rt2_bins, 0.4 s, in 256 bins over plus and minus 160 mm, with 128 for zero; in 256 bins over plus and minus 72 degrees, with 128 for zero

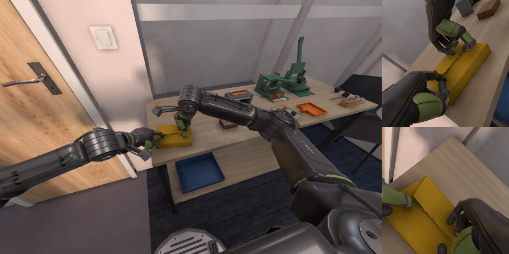R 494 -92 834, -17 -1 -99, 98 8 -17, 22, tips 17 21 106, 17 72 108, 6 43 74, -10 40 66, -21 39 60. L 455 38 826, 15 -10 -98, -80 57 -18, 0, tips 33 -78 94, 29 -109 121, 6 -40 64, -10 -38 58, -22 -37 55. Base. Camera 101 -23 1242, 71 -20 -68, -27 -96 0

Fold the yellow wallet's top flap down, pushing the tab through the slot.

0 128 128 125 128 128 128 198 128 128 128 128 128 128 128 128 128 128 128 128 128 128 128 128 128 128 128 128 128 254 128 128 128 128 127 127 128 128 128 128 128 128 128 128 128 128 128 128
